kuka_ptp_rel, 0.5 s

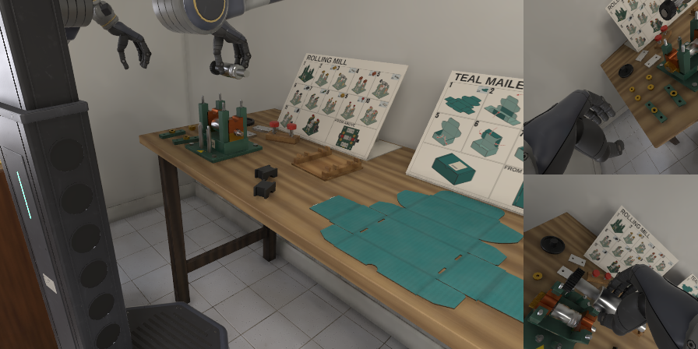R joints 8 101 -90 105 66 -101 109, 431 10 254, 0 -1 -100, 96 -26 0, 33, tips 16 22 124, 21 70 126, 4 70 125, -12 70 121, -27 66 109. L joints 91 52 -51 115 74 -100 -15, 372 376 243, 0 0 -100, -94 34 0, 44, tips 15 -17 124, 21 -76 126, 4 -76 125, -13 -77 122, -28 -79 109. Torso joints 585. Base. Camera -405 -717 411, 74 54 -41, 59 -81 0

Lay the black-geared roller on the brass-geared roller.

R: PTP_REL {A1 -8.56, A2 -7.82, A3 -10.59, A4 -5.85, A5 -7.60, A6 5.94, A7 6.53}
R: GRIP(18.2)
R: SET_thumb({thumb_x -0.9, thumb_y -1.0, thumb_z 0.0})
R: SET_middle({middle_x 0.8, middle_y -0.9, middle_z -0.7})
R: SET_little({little_x -1.2, little_y 0.8, little_z 0.1})
L: PTP_REL {A1 -0.02, A2 0.02, A3 0.03, A4 0.18, A5 0.01, A6 -0.06, A7 0.16}
L: GRIP(43.9)
